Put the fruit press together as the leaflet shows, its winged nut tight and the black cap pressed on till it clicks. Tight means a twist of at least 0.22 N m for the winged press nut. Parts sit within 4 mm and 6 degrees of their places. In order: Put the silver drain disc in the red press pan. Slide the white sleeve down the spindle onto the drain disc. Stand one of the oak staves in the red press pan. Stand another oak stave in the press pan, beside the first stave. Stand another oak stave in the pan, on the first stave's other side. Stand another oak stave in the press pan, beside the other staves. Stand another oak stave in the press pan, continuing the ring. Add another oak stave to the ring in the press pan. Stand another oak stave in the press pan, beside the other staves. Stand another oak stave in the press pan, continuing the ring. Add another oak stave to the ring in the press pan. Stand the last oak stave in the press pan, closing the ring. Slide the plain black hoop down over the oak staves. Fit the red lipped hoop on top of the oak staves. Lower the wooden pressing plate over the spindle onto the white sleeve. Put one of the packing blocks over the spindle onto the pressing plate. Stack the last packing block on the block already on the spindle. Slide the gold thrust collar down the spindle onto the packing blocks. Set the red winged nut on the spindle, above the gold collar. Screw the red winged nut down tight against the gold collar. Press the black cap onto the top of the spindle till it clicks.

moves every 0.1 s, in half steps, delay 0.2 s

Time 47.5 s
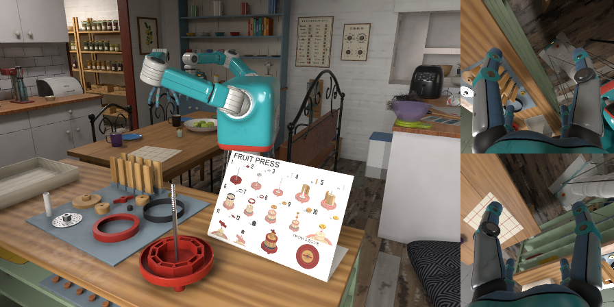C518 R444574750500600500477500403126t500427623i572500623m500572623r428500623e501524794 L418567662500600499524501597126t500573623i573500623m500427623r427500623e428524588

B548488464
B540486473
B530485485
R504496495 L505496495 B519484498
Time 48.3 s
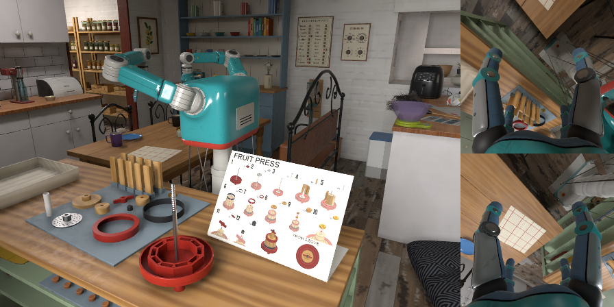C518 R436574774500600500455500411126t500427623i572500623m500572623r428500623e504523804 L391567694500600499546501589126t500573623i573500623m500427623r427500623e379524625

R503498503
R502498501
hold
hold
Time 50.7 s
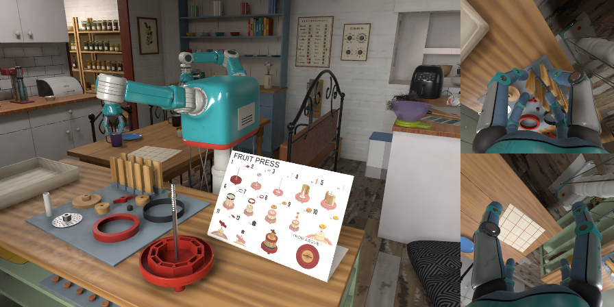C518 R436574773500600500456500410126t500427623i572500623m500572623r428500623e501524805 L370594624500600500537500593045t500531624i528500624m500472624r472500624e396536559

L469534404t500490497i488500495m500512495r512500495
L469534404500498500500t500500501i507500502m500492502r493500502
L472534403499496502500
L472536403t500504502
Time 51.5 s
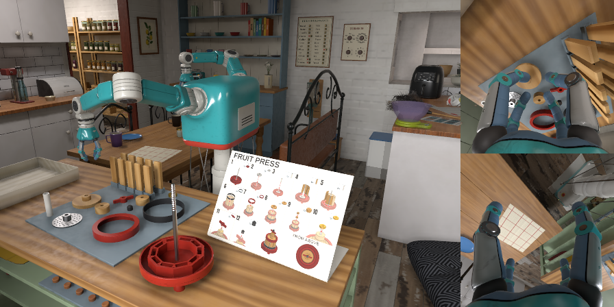C518 R436574773500600500456500410126t500427623i572500623m500572623r428500623e501524805 L357610582500600500532500595038t500526623i525500623m500474623r475500623e414534544

L489534399500498500500
L495534399500496500500
L499534400
L502534399500496500500
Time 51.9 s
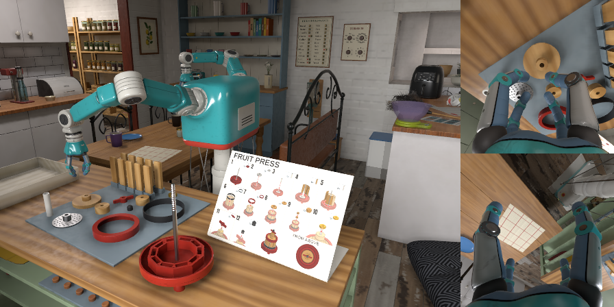C518 R436574773500600500456500410126t500427623i572500623m500572623r428500623e501524805 L354618561500600500530500595038t500526623i526500623m500474623r474500623e417534543

L504534399
L504536399499498502500
L505536404499496502500
L504542426
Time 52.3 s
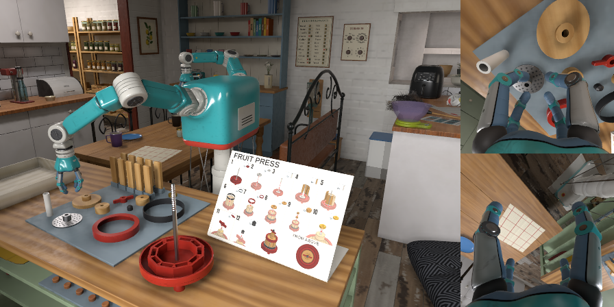C518 R436574773500600500456500410126t500427623i572500623m500572623r428500623e501524805 L354626539500600501528499596038t500526623i526500623m500474623r474500623e417535542

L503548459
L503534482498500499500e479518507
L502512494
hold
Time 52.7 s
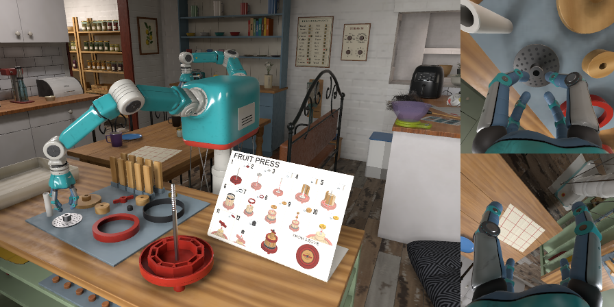C518 R436574773500600500456500410126t500427623i572500623m500572623r428500623e501524805 L355635526500600501526499597038t500526623i526500623m500474623r474500623e413541542

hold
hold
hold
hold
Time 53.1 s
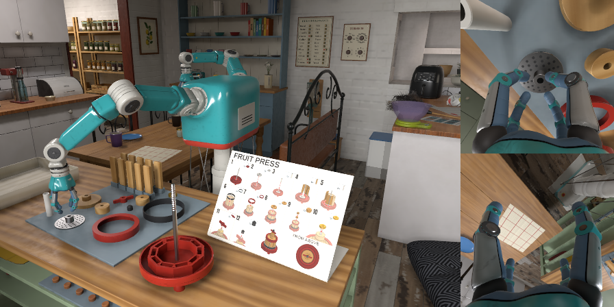C518 R436574773500600500456500410126t500427623i572500623m500572623r428500623e501523805 L355637525500600500526500597038t500526623i526500623m500474623r474500623e412542543

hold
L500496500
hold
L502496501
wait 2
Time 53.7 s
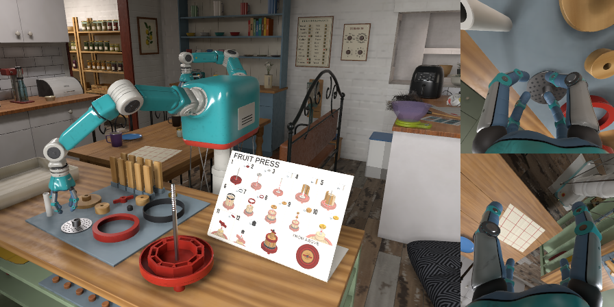C518 R436574773500600500456500410126t500427623i572500623m500572623r428500623e501523805 L355636525500600500526500597038t500526623i526500623m500474623r474500623e412542543

hold
L515490490
L533484478
L549480468
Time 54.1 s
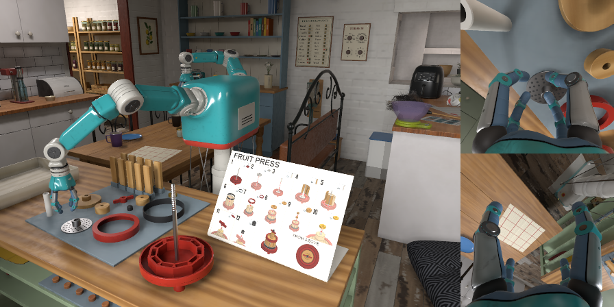C518 R436574773500600500456500410126t500427623i572500623m500572623r428500623e501523805 L355636525500600500526500597038t500526623i526500623m500474623r474500623e412541543

L553486467
L538504476
L518522488
L505518495
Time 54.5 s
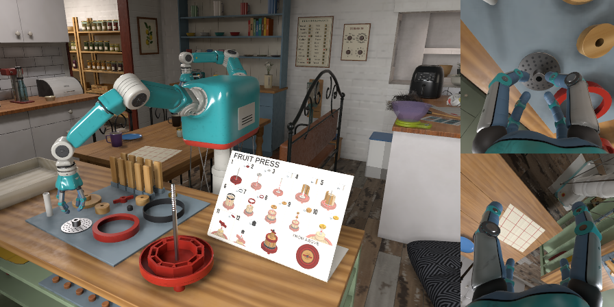C518 R436574773500600500456500410126t500427623i572500623m500572623r428500623e501523805 L365634519499600500526500597038t500526623i526500623m500474623r474500623e418536541

L502506499
hold
hold
hold
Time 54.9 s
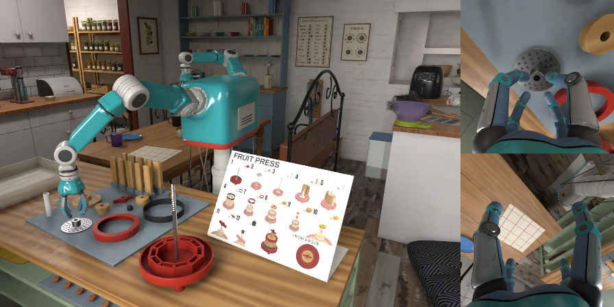C518 R436574773500600500456500410126t500427623i572500623m500572623r428500623e501523805 L366637518500600500526500597038t500526623i526500623m500474623r474500623e418537541

hold
L500520500501500498500
L501538498
L501540498
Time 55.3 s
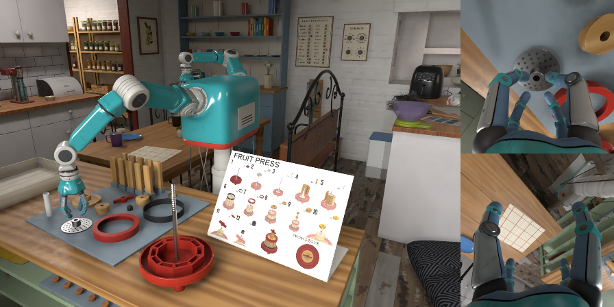C518 R436574773500600500456500410126t500427623i572500623m500572623r428500623e501523805 L366637518500600500526500597038t500526623i526500623m500474623r474500623e418537541

L502530501
L502514501
hold
hold
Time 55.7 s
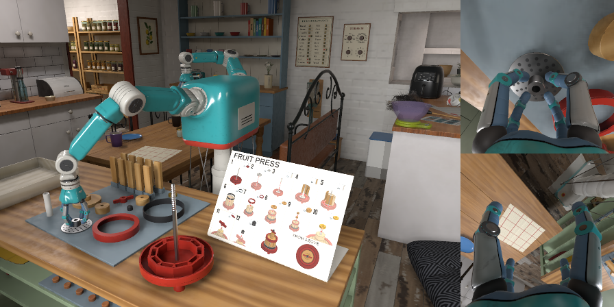C518 R436574773500600500456500410126t500427623i572500623m500572623r428500623e501523805 L366645518501600500526500597038t500526623i526500623m500474623r474500623e414542542

Lt500496500i495500500m500505500r505500500
Lt500495500
Lt500495500i495500500m500506500r505500500
Lt500495500i494500500m500506500r506500500
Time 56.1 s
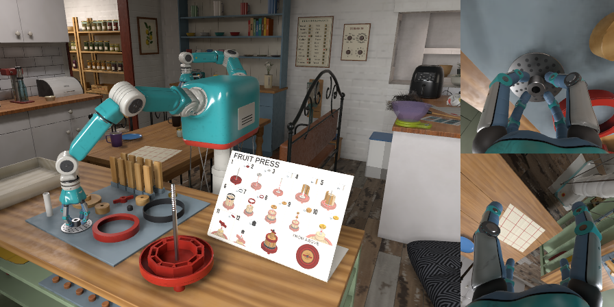C518 R436574773500600500456500410126t500427623i572500623m500572623r428500623e501523805 L366646518501600500526500597036t500525623i525500623m500475623r475500623e414543542

Lt500495500i494500500m500506500r505500500
Lt500495500i494500500m500501500r506500500
Lt500495500i500500499m500500499r506500499
Lt500497499i493500497m500508497r506500498
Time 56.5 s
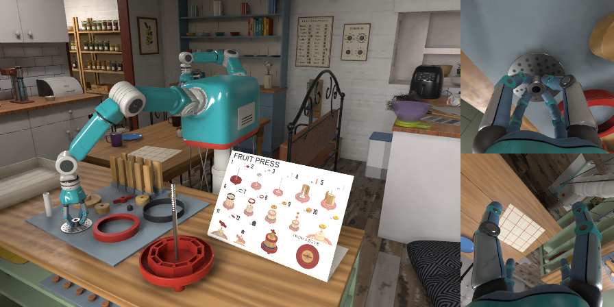C518 R436574773500600500456500410126t500427623i572500623m500572623r428500623e501523805 L366645518500600500526500597024t500518623i519500624m500481624r482500624e414543542

Lt500492496i484500492m500518492r514500493
Lt500490494i480500490m500521490r517500490
hold
Lm500519491r516500491
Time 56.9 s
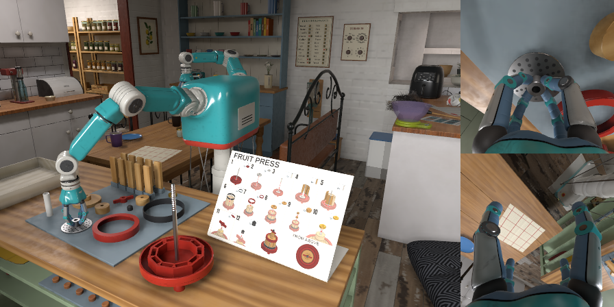C518 R436574773500600500456500410126t500427623i572500623m500572623r428500623e501523805 L366645518501600500526500597021t500516623i518500624m500482624r484500624e414543542

hold
Lm500518491
L502494501
L502472501
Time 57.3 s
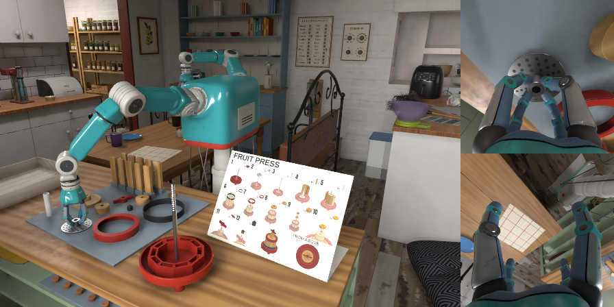C518 R436574773500600500456500410126t500427623i572500623m500572623r428500623e501523805 L366646518501600500526500597020t500516623i518500623m500482623r484500623e414543542

L501444498
L499414498t500488494i480499490m500520490r518499490
L500394500t500487493i478499488m501522488r520499489
L501384498t500486492i476499486m501525486r522499487
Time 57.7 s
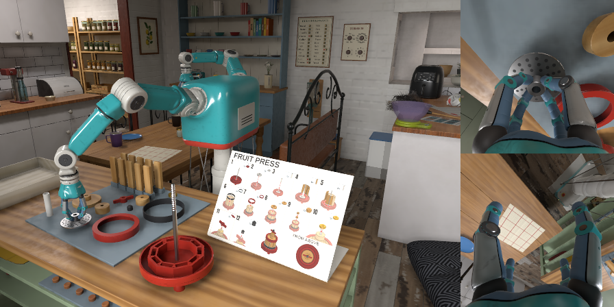C518 R436574773500600500456500410126t500427623i572500623m500572623r428500623e501523805 L366638518501600500526500597021t500516623i518500623m500482623r484500623e416539541

L502386499
L500386500m501524486e545468496
L500386500t500486492i476499486m501524486r522499487e541476495
L500386500
